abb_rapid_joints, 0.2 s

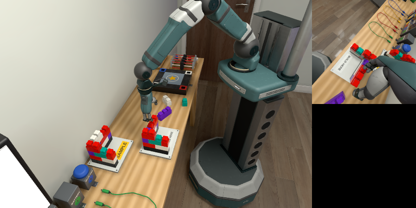R joints -3 40 94 45 -42, 554 12 188, -42 -42 -80, 57 56 -60, 69, tips 15 13 125, 22 97 124, 3 97 126. Torso joints 707. Base. Camera 764 744 845, -23 -74 -63, -94 34 -6
MoveAbsJ [-2.7,40.5,94.0,45.3,-42.2], vmax, fine, tool0;
g_MoveTo 68.6;
Set_thumb [15.1,13.4,124.6];
Set_index [22.0,97.1,124.4];
Set_middle [3.3,96.9,126.2];
Set_torso [706.9];
Set_base [0.0,0.0,0.0];

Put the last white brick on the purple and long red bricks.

MoveAbsJ [4.0,36.3,101.8,42.2,-41.9], vmax, fine, tool0;
g_MoveTo 54.6;
Set_thumb [15.3,13.5,124.8];
Set_index [21.0,81.2,125.3];
Set_middle [4.3,81.9,125.2];
Set_base [-0.1,0.0,0.0];
